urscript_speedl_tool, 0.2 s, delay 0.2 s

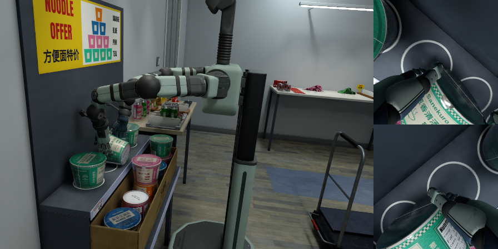R -316 459 1232, -17 48 -86, -1 87 49, 34, tips 57 74 73, 28 119 83, 5 123 93, -17 111 92. L -333 445 1184, 14 34 93, 0 -94 34, 36, tips 57 -74 72, 28 -117 85, 5 -127 88, -18 -116 88. Base. Camera 773, 2 29 96, 100 -7 0

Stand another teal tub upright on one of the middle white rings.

speedl(in_tool([0.003, -0.041, -0.020, 0.00, 0.00, 0.00]), a=5) # right
rq_move(170) # right
set_thumb([-0.011, 0.008, -0.002]) # right
set_index([-0.001, -0.006, 0.000]) # right
set_middle([0.000, 0.000, 0.000]) # right
set_ring([0.000, 0.000, 0.000]) # right
speedl(in_tool([0.000, 0.042, -0.017, 0.00, 0.00, 0.00]), a=5) # left
rq_move(164) # left
set_thumb([-0.005, -0.007, -0.004]) # left
set_index([0.000, 0.006, 0.004]) # left
set_middle([0.000, 0.007, 0.003]) # left
set_ring([0.000, 0.000, 0.000]) # left
set_base([0.000, 0.000, 0.00])
